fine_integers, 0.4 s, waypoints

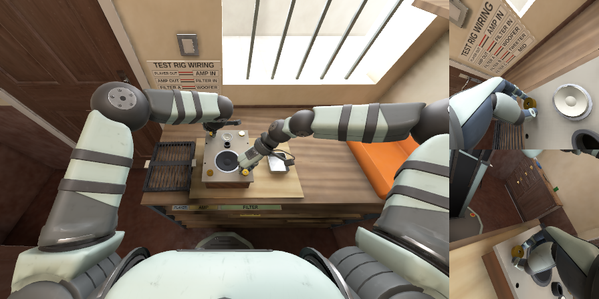R 385 -78 124, 1 1 -100, -36 93 1, 9, tips 13 26 104, 12 56 105, 5 38 53, -9 36 47. L 574 58 123, -2 0 -100, -91 -42 1, 10, tips 14 -24 104, 13 -55 105, 5 -37 53, -9 -35 48. Base. Head 0 55. Camera 129 1 636, 57 0 -82, 0 -100 0
38499,-7849,12359,-5773,30732,150,855,1263,2582,10359,1231,5638,10543,534,3757,5263,-852,3609,4739,57352,5837,12270,26407,-16928,-256,1001,1370,-2354,10398,1296,-5483,10530,525,-3746,5316,-866,-3543,4777,0,0,0,15,9597

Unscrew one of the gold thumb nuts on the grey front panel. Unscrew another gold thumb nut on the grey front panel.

38334,-8113,12417,-12696,28710,62,0,1317,3652,9979,1543,3754,9921,531,3780,5331,-850,3582,4759,57246,5630,12497,29620,-10467,-209,0,1557,-3900,9909,1555,-3740,9932,524,-3750,5309,-861,-3466,4832,-2,-14,-4,16,9592
